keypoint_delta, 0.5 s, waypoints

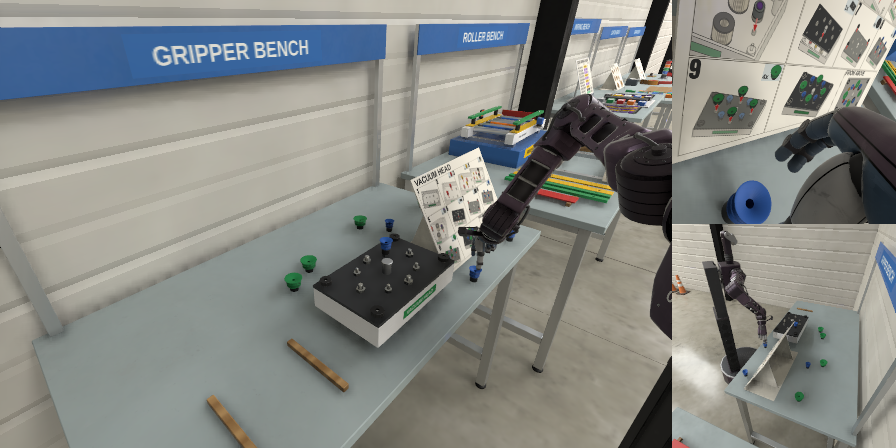R 377 561 823, 0 100 0, 23 0 97, 53, tips 13 6 104, 20 73 105, 5 72 105, -8 34 56, -18 33 50. Base. Camera 635, -1 47 88, 100 3 0

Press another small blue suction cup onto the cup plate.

R501544500504499517497499485t500508500i500490500m500490500r500500500l500500500 B500500500
